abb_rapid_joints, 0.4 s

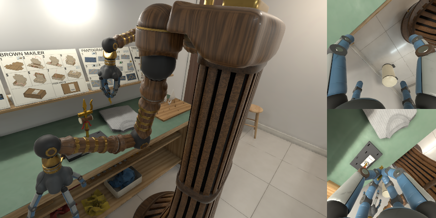R joints 18 98 -99 114 94 -77 -76, 522 77 345, 0 2 -100, -99 15 0, 5, tips 0 -12 179, 11 0 178, 0 12 179, -13 1 180. L joints -46 21 114 123 -20 -113 12, 306 549 67, 0 0 -100, 0 -100 0, 195, tips 0 110 179, 110 0 179, 0 -110 179, -110 0 179. Torso joints 471. Base. Camera -283 774 791, 47 -76 -45, -82 -56 10
T_ROB_R: MoveAbsJ [17.7,98.5,-98.8,114.3,93.9,-77.4,-75.7], vmax, fine, tool0;
T_ROB_R: g_MoveTo 4.8;
T_ROB_R: Set_thumb [0.0,-12.0,179.2];
T_ROB_R: Set_index [11.4,-0.2,178.4];
T_ROB_R: Set_middle [0.0,12.4,179.2];
T_ROB_R: Set_ring [-13.1,0.8,179.6];
T_ROB_L: MoveAbsJ [-46.1,20.8,114.3,123.4,-20.5,-113.0,11.9], vmax, fine, tool0;
T_ROB_L: g_MoveTo 195.4;
T_ROB_L: Set_thumb [0.0,109.7,178.9];
T_ROB_L: Set_index [109.8,0.0,178.8];
T_ROB_L: Set_middle [0.0,-109.8,178.8];
T_ROB_L: Set_ring [-109.8,0.0,178.8];
Set_torso [471.2];
Set_base [0.0,0.0,0.0];

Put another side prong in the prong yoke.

T_ROB_R: MoveAbsJ [5.2,97.8,-96.5,102.3,95.8,-81.2,-96.8], vmax, fine, tool0;
T_ROB_R: g_MoveTo 0.0;
T_ROB_R: Set_thumb [0.0,-0.1,172.3];
T_ROB_R: Set_index [-5.4,-0.2,167.5];
T_ROB_R: Set_middle [-1.1,-5.6,168.3];
T_ROB_R: Set_ring [6.7,-0.3,167.8];
T_ROB_L: MoveAbsJ [-46.1,20.8,114.5,123.2,-20.5,-112.7,11.9], vmax, fine, tool0;
Set_torso [473.1];
Set_base [0.0,-0.1,0.0];
